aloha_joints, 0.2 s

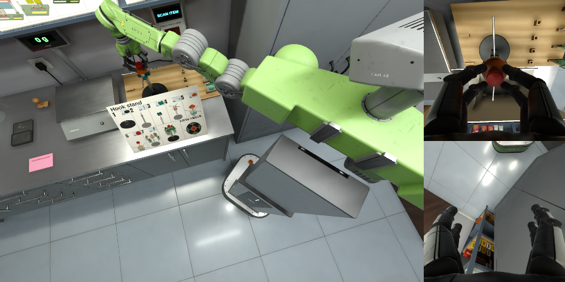R joints 2 8 76 22 130 135 38, 579 -210 142, 0 0 -100, 0 100 0, 126, tips 18 -74 147, 18 74 147, -18 74 147, -18 -74 147. L joints 100 76 24 1 45 -126 82, -26 819 285, 0 0 -100, 73 -68 0, 25, tips 19 20 147, 18 -21 147, -18 -21 147, -18 21 147. Torso joints 813. Base. Camera -322 165 1032, 24 20 -95, 58 -81 -2
[1.743, 1.327, 0.425, 0.013, 0.779, -2.205, 1.426, 0.20, 0.019, 0.020, 0.147, 0.018, -0.021, 0.147, -0.018, -0.021, 0.147, -0.018, 0.021, 0.147, 0.031, 0.146, 1.332, 0.379, 2.261, 2.360, 0.659, 1.00, 0.018, -0.074, 0.147, 0.018, 0.074, 0.147, -0.018, 0.074, 0.147, -0.018, -0.074, 0.147, 0.813, 0.000, 0.000, 0.000]

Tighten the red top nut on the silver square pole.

[1.742, 1.313, 0.447, 0.009, 0.774, -2.201, 1.860, 0.20, 0.019, 0.021, 0.147, 0.018, -0.021, 0.147, -0.018, -0.021, 0.147, -0.018, 0.021, 0.147, 0.031, 0.146, 1.331, 0.379, 2.261, 2.360, 0.659, 1.00, 0.018, -0.074, 0.147, 0.018, 0.074, 0.147, -0.018, 0.074, 0.147, -0.018, -0.074, 0.147, 0.813, 0.000, 0.000, 0.000]
